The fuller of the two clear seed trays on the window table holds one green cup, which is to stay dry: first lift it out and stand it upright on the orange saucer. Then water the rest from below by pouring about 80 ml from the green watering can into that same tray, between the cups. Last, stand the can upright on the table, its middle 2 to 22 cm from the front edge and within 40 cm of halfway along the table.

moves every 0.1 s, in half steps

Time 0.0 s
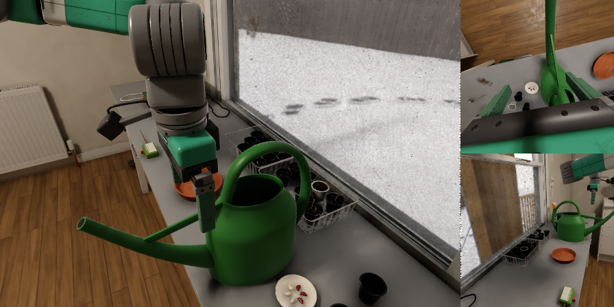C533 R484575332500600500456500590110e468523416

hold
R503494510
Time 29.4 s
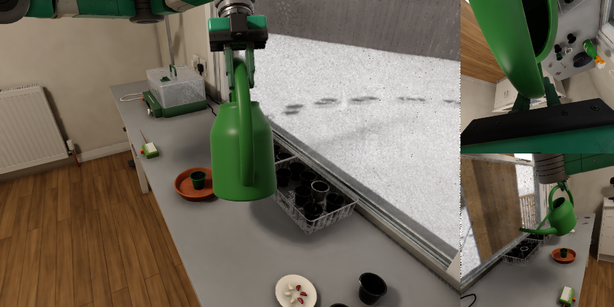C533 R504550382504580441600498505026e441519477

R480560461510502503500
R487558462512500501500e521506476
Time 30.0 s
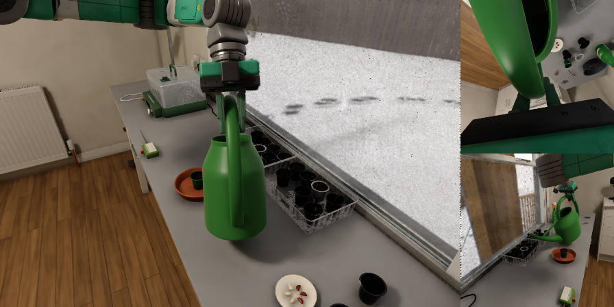C533 R500568370502586448600499504026e447523470

R499542453520500500500
R501536447523500500500
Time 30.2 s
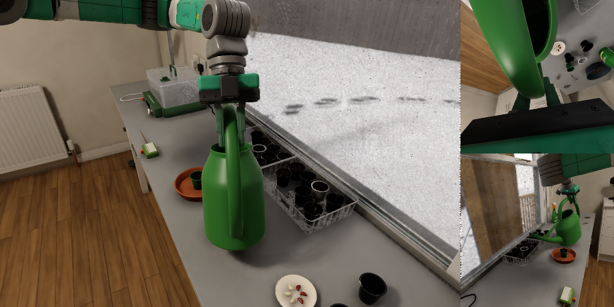C533 R500573365502588453600500504026e451522465

R501532447524500501500
R501530450524500501500
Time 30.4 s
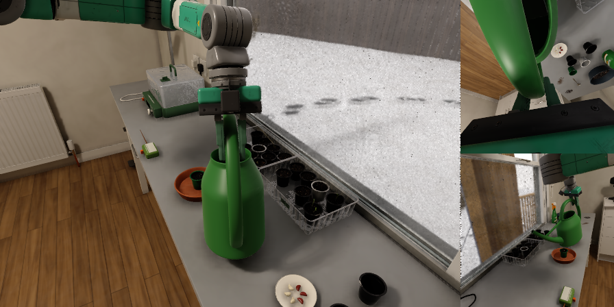C533 R500576360502592460600500504026e456521458

R503530454523500500500
R502530456521500499500
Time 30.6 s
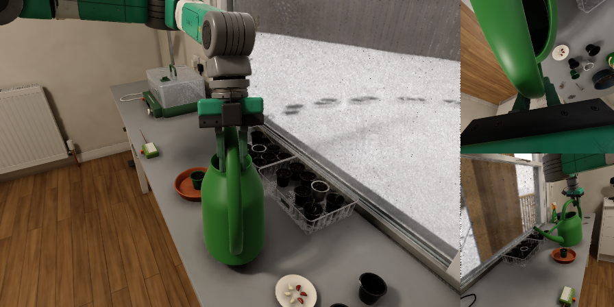C533 R500579355501595468600500504026e460519451

R502530458518500499500e532486431
R501532463516502500500
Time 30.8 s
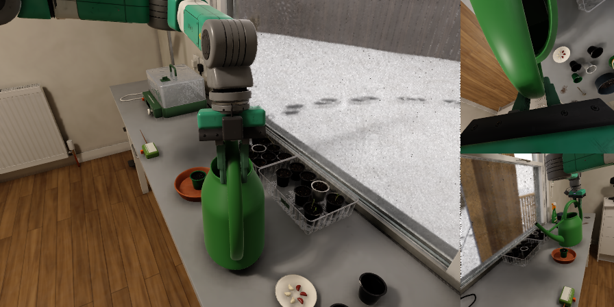C533 R500582351501597475600500504026e463518444

R502528468514502498500
R500522477508500499500
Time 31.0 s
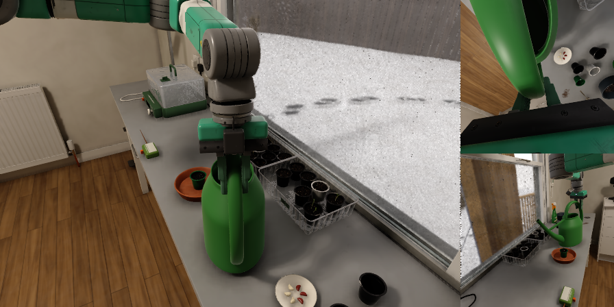C533 R501584349501598479600500504026e466517438

R501512486504500498500
R499506494
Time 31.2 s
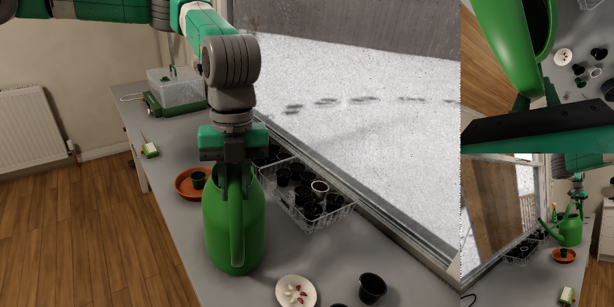C533 R501586347501599483600500504026e467517435

hold
hold
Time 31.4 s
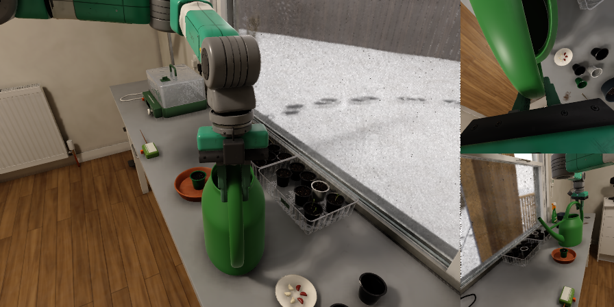C533 R501587346501599484600500504026e467517435

R500500500498500499500
hold
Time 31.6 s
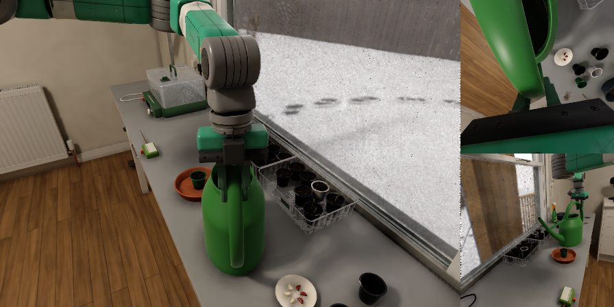C533 R501587346501599484600500504026e467517435

hold
hold
